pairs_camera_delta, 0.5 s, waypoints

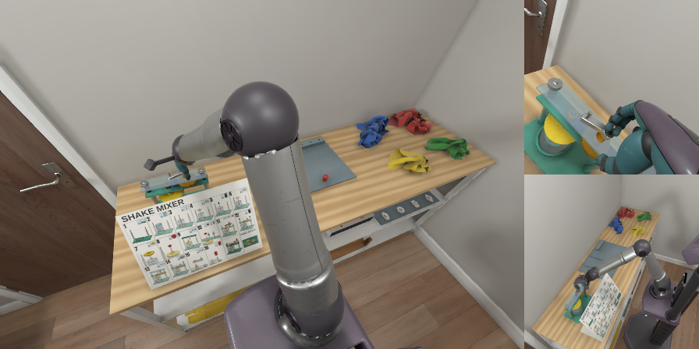R -281 -8 779, -5 64 77, -52 -67 52, 35, tips 15 21 125, 24 71 125, 6 71 124, -10 40 66, -22 39 60. Base. Camera 833, 0 -66 -75

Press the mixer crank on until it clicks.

position x=-1 y=-4 z=-1 rotation rx=-1.3 ry=+1.1 rz=-0.8 grip=+4 thumb thumb_x=+0 thumb_y=+0 thumb_z=+0 index index_x=+1 index_y=+3 index_z=+1 middle middle_x=+1 middle_y=+6 middle_z=+3 ring ring_x=+0 ring_y=+0 ring_z=+0 little little_x=+0 little_y=+0 little_z=+0 | base forward=+0 left=+0 turn_left=+0.0
